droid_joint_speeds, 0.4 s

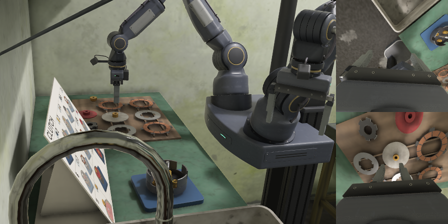R joints 1 36 -9 96 -20 47 14, 489 -278 108, 1 0 -100, -16 -99 0, 40. L joints 9 -27 -24 119 -28 77 18, 178 421 280, 0 0 -100, 71 -70 0, 110. Torso joints 533. Base. Camera 708 1115 611, -28 -89 -37, -96 28 6

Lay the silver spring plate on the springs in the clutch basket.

[0.13, 0.18, -0.01, -0.04, 0.01, -0.17, -0.10, 0.63, 0.00, 0.00, 0.00, 0.00, 0.00, 0.00, 0.00, 0.00, 0.000, 0.000, 0.000, 0.000]
